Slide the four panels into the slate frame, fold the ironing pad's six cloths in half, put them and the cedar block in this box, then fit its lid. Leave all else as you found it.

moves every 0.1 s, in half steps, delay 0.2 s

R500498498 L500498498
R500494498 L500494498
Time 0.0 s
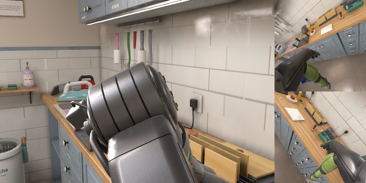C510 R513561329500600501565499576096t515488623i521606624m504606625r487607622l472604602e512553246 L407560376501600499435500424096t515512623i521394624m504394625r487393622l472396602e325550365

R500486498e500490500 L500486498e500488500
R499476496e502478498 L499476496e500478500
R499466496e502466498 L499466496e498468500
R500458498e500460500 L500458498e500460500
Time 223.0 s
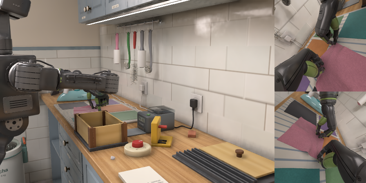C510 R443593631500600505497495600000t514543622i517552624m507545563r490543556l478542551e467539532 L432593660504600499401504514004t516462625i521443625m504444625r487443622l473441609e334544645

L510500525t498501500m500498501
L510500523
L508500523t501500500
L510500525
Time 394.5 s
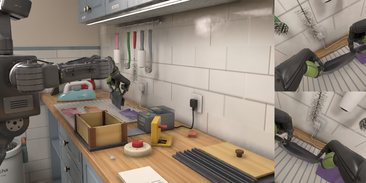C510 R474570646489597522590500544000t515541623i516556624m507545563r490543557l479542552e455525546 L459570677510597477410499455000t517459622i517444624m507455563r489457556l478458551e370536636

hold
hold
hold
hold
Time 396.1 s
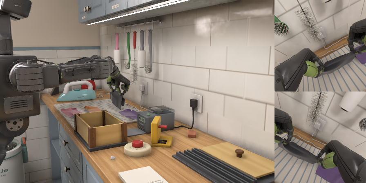C510 R474570646489597522590500544000t515541623i516556624m507545563r490543557l479542552e455525546 L459570677510597477410499455000t517459622i517444624m507455563r489457556l478458551e370536636

R499498496502500498500
R499500496 L497500494502500498500
R499502494503500495500 L497502494503500493500
R497502494505500493500 L497502494505500491500
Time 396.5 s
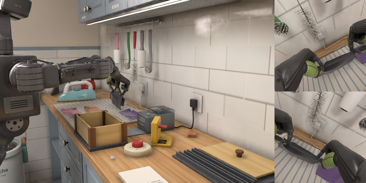C510 R474570646490597522590499544000t515541623i516556624m507545563r490543557l479542552e455525546 L459570677511597478410500455000t517459622i517444624m507455563r489457556l478458551e370536636

R497504496506500489500 L497502494504500489500
R499504496506500489500 L497504494506500489500
R499506494506500489500 L497506494506502489500
R499506494506500489500 L497504494506502487500
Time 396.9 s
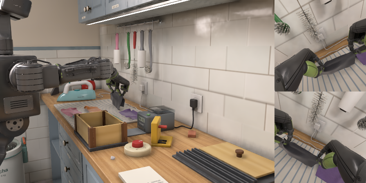C510 R474571646497597526589491544000t515541623i516556624m507545563r490543557l479542552e457525544 L459571677518597481411508456000t517459622i517444624m507455563r489457556l478458551e364541638

R497506494506500489500 L495506495506500487500
R495508495506500489500 L493508493504500489500
R489514492506500489500 L486514490505500491500e469518507
R482520487505500491500 L481520485505500493500
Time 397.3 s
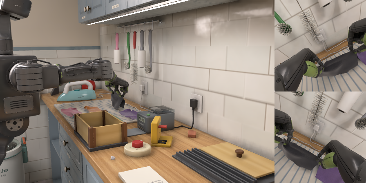C510 R474573646505595530588481544000t515541623i516556624m507545563r490543557l479542552e459526543 L459573677526595485412517457000t517458622i517444624m507455563r489457556l478458551e358547640

R477522485503500493500 L475524484503500493500
R475524484 L475524484
R475524484 L475522486
R475524484 L475520484
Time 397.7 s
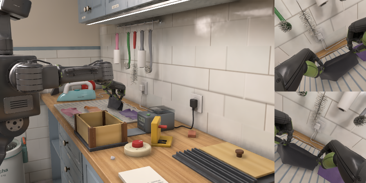C510 R470578644510594533587476543000t515541623i516556624m507545563r490543557l479542552e460529542 L454579674531594488413523457000t517458622i517444624m507455563r489457556l478458551e349552641

R475522484 L473522484498500502500
R473520484499500504500 L473522484
R473522484497500507500 L475522484497500505500
R475522484497500507500 L473520484497500509500
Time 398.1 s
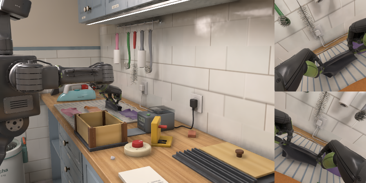C510 R464584641509594532587477543000t515541623i516556624m507545563r490543557l479542552e461531541 L449584671530595487413522457000t517458622i517444624m507455563r489457556l478458551e342555641

R475520484495500509500 L475520484496502511500
R475518484495500509500 L475520486496502511500
R480516487495500509500 L480516487495500509500
R484512490495500509500 L484510488495500507500
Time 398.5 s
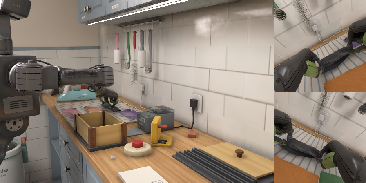C510 R458590637502596529589484544000t515541623i516556624m507545563r490543557l479542552e461533541 L442590668522596484411513457000t517458622i517444624m507455563r489457556l478458551e338556641

R489506492497500507500 L489506492497500507500
R493502493499500504500 L493502495499500504500
R497500494
hold
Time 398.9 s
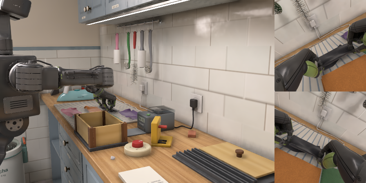C510 R455591636498596527589489544000t515541623i516556624m507545563r490543557l479542552e461534541 L440591667519596482411509456000t517458622i517444624m507455563r489457556l478458551e337556641

L499498496
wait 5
Rt500501499i500498499m500499501r500499501l500499501 Lt500493497i501508497m500500501r500500501
Rt500494501i500504501m500500502r500498504l500498503 Lt499503500i500499500m500501505r501502503l500500502
Rt500487501i499510501m500500506r500498506l501498504 Lt498513502i499491502m500501509r500502505l501503505
Rt500486501i499512501m500499509r500499503l501499506 Lt499516502i499488502m500501509r500501508l501502504
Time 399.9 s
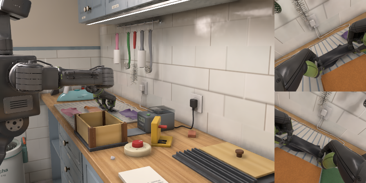C510 R455591636498596527589489544000t515540623i516557624m507544564r490542559l478541553e461534540 L440591667519596481411509456000t517459622i516444624m507456564r490458557l478458552e337556641

Rt500490501r500500502 Lt499513502r500501506l500501502
Rr500500502l500500503 Lt499506501r500500504l500500502
Rm500500502 Lt500502500m500500501
Rr500500502
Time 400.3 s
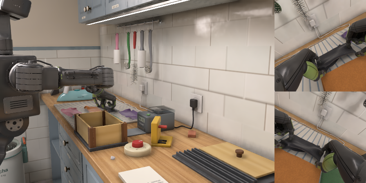C510 R455591636498596527589489544015t515526624i515568625m507543573r490541563l479539559e461534540 L440592667519596481411509456015t515475624i515432626m507457573r490460565l478460556e337556641

Rr500500502 Ll500500502
hold
Rr500499501
Ll501500501
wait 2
R498492498 L497490496
R497486496 L497484496500500502500
R497476496498500502500 L497476496
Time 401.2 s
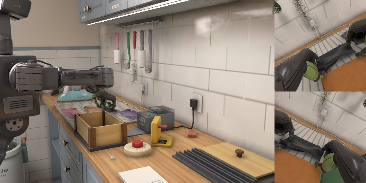C510 R455591636498596527589489544016t515525625i515569625m507543574r490540566l479539559e461534541 L440591667519596481411509456016t515475624i515432626m507457574r490460566l479461560e337556641

R497470494t500498500i500502500 L497470496500498502500t500502500i500498500
R497464496497500505500 L497462496499498504500
R500458498497500507500t500495500i500505500 L500458498497500507500t500506500i500494500
R502460500497498509500t500495500 L504460499495500509500
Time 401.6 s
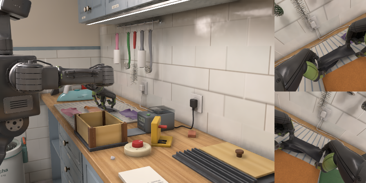C510 R455587636497596526589491544018t515524625i515570625m507543574r490540566l479539559e461531540 L439586667517597481411507455017t515476624i515431626m507457574r490460566l479461560e338554642

R504468499495498509500t500495500i500505500 L506466499495500509500t500505500i500495500
R506476499495500507500 L506476499497500507500
R502484498 L502484500499500504500
R500490498500500502500 L500490498
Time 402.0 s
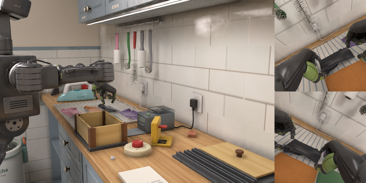C510 R455579636491597523589498545026t515518625i515575625m507543574r490540566l479539559e461527540 L440579667512597478410501455026t515482624i515425626m507457574r490460566l479461560e343549643

hold
hold
hold
R501502496t500501500i500499500 L499500496t500499501i500501500
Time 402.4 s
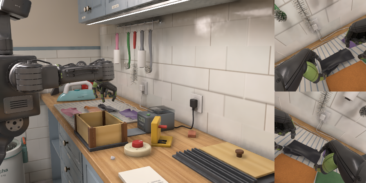C510 R455578637490597522589499545027t515518625i515576625m507543574r490540566l479539559e461527540 L440578667510597478410499455027t515482624i515424626m507457574r490460566l479461560e343549643

R501506496t500503500 L499502496t500499500
R499510496t500507499i500495499m500500499 L497506494t500494499i500506499l500500499
R499514496498502502500t500504500i500495500m499500500 L495510495t500495500i500505500l500501500
R500518498t500503500i500497500 L495514495t500496500i500504500
R500522498t501508499i501493499m500500497r500500498l500500498 L497516494t500499500i500501500
